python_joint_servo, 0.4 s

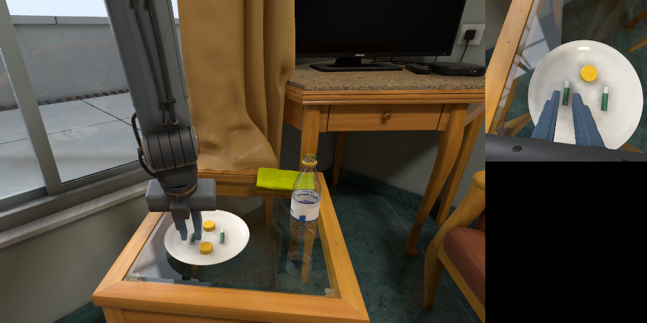R joints -70 48 122 144 12 16, 245 516 534, 0 35 -94, 100 0 0, 22. Torso joints 469. Camera 353 -23 964, 2 91 -42, 100 -2 -1
arm.servo_j([-1.216, 0.843, 2.136, 2.521, 0.209, 0.276])
arm.gripper.move(0.022)
torso.move(0.469)

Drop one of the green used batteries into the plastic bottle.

arm.servo_j([-1.216, 0.875, 2.121, 2.571, 0.225, 0.225])
